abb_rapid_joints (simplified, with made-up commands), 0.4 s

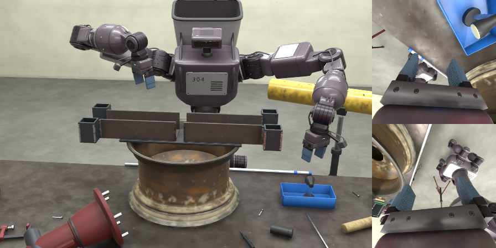R joints 141 98 -99 129 -56 85 -67, 485 -262 1164, -4 15 -99, -84 -55 -5, 94. L joints 109 81 -106 87 -67 67 -123, 689 404 935, -5 -11 -99, 59 -81 6, 64. Torso joints 161. Camera 2212 -42 1658, -93 -3 -36, -3 100 0
T_ROB_R: MoveAbsJ [141.4,98.1,-98.6,128.7,-55.6,85.2,-66.7], v10, fine, tool0;
T_ROB_R: g_MoveTo 94.0;
T_ROB_L: MoveAbsJ [109.3,80.8,-105.9,87.4,-66.7,67.0,-122.7], v10, fine, tool0;
T_ROB_L: g_MoveTo 64.3;
Set_torso [161.1];

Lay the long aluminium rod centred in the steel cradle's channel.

T_ROB_R: MoveAbsJ [132.0,103.4,-104.5,130.6,-64.8,75.1,-58.4], v300, fine, tool0;
T_ROB_R: g_MoveTo 86.0;
T_ROB_L: MoveAbsJ [109.3,87.0,-106.9,94.5,-66.0,65.0,-108.2], v150, fine, tool0;
